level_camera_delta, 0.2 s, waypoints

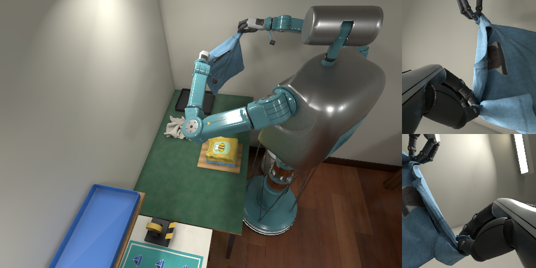R 191 614 1204, -57 60 56, -79 -60 -17, 0, tips 18 43 123, 23 57 126, 5 53 124. L -39 690 1025, -29 74 61, -33 52 -79, 0, tips 16 -43 122, 22 -58 125, 5 -55 124. Base. Camera 1195, -4 78 62, 100 5 0

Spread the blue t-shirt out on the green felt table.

R500499499500500500500t502529484i496477489m500491495 L500500499500500500500t501489495i499511496m500501499 B481520548
